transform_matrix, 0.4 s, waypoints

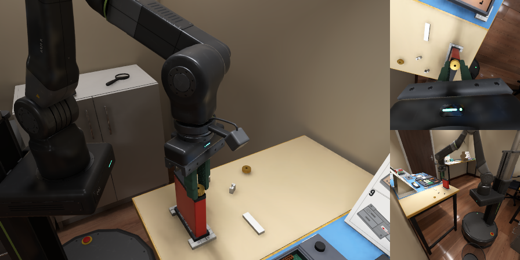R 464 -275 140, 0 0 -100, -63 -78 0, 23. Base. Camera 472 -680 504, -2 86 -51, 100 0 -4
matrix: 0.776 -0.630 0.002 0.464 -0.630 -0.776 0.001 -0.275 0.001 -0.001 -1.000 0.140; gripper: 0.023
base: 0.000 0.000 0.000

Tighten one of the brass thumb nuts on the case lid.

matrix: 0.112 -0.994 0.002 0.464 -0.994 -0.112 0.001 -0.275 0.000 -0.002 -1.000 0.140; gripper: 0.013
base: 0.001 0.000 0.000
